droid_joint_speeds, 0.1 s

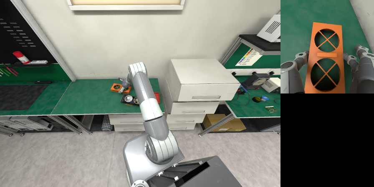R joints 4 64 -5 75 55 42 -36, 818 33 854, 40 43 -81, 80 -59 9, 99, tips 0 -65 176, 30 94 177, 0 58 178, -30 94 177. Torso joints 828. Camera 11 127 1692, 58 -25 -77, -39 -92 0

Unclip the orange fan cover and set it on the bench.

[0.01, 0.01, 0.00, 0.00, 0.00, 0.00, -0.01, 0.43, 0.000, -0.081, 0.000, 0.000, 0.000, 0.000, 0.000, 0.111, 0.000, 0.000, 0.000, 0.000, 0.000]
